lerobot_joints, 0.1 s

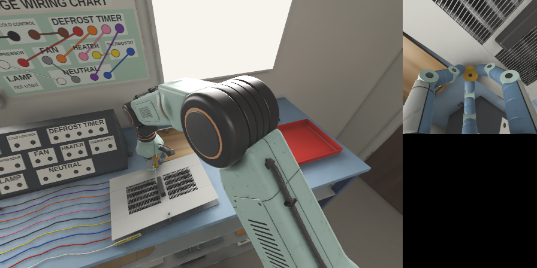R joints -24 32 81 -4 57 -79, 508 228 75, 0 1 -100, -26 97 1, 19, tips 0 -18 146, 16 10 147, -15 8 147. Torso joints 210. Base. Camera 55 185 633, 69 -22 -69, -30 -95 0
{"j1.pos": -23.6, "j2.pos": 32.1, "j3.pos": 80.9, "j4.pos": -4.4, "j5.pos": 57.4, "j6.pos": -79.3, "grip.pos": 14, "thumb_x.pos": 0.0, "thumb_y.pos": -17.6, "thumb_z.pos": 146.3, "index_x.pos": 15.8, "index_y.pos": 9.8, "index_z.pos": 146.6, "middle_x.pos": -14.7, "middle_y.pos": 7.9, "middle_z.pos": 146.6, "t1.pos": 210.0, "forward.pos": 0.0, "left.pos": 0.0, "turn_left.pos": 0.0}

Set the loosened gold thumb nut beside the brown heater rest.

{"j1.pos": -23.6, "j2.pos": 31.7, "j3.pos": 81.3, "j4.pos": -4.6, "j5.pos": 57.1, "j6.pos": -107.8, "grip.pos": 3, "thumb_x.pos": 0.0, "thumb_y.pos": -8.0, "thumb_z.pos": 142.0, "index_x.pos": 4.2, "index_y.pos": 0.2, "index_z.pos": 139.7, "middle_x.pos": -0.8, "middle_y.pos": 2.1, "middle_z.pos": 139.5, "t1.pos": 210.0, "forward.pos": -0.1, "left.pos": 0.1, "turn_left.pos": 0.0}
